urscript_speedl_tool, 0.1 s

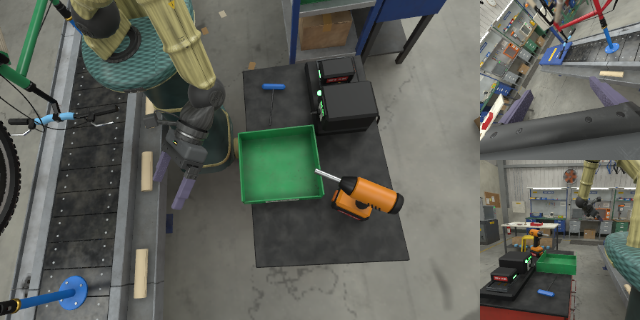R -239 546 119, -47 40 -79, -63 47 62, 110. Camera 870, -13 94 31, 99 14 0

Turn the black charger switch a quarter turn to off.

speedl(in_tool([-0.128, 0.129, 0.002, -0.62, -0.22, 0.76]), a=5)
rq_move(0)
